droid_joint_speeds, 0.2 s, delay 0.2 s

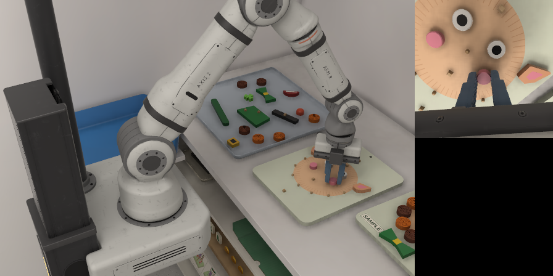R joints 10 34 115 0 31 -57, 529 -83 877, -1 0 -100, 73 -69 -1, 19. Torso joints 521. Base. Camera -240 -937 1808, 35 73 -58, 89 -45 -3

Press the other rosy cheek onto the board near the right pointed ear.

[0.00, 0.09, -0.02, 0.00, -0.06, 0.00, 1.00, 0.000, 0.000, 0.000, 0.00]
